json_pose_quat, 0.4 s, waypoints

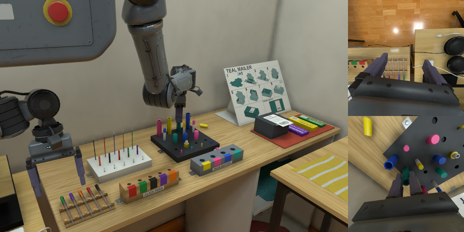R 413 -541 87, 0 0 -100, -94 35 0, 21. L -11 -13 170, -24 -6 -97, 4 100 -7, 94. Base. Camera -661 -22 624, 83 -38 -40, -41 -91 2
{"right": {"position": [0.413, -0.541, 0.087], "rotation": [0.002, 0.568, -0.823, 0.001], "gripper": 0.021}, "left": {"position": [-0.011, -0.013, 0.170], "rotation": [0.118, -0.025, -0.992, 0.032], "gripper": 0.094}, "base": [0.000, 0.000, 0.000]}

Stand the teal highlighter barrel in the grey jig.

{"right": {"position": [0.413, -0.542, 0.102], "rotation": [-0.003, 0.568, -0.823, -0.004], "gripper": 0.012}, "base": [0.000, 0.000, 0.001]}
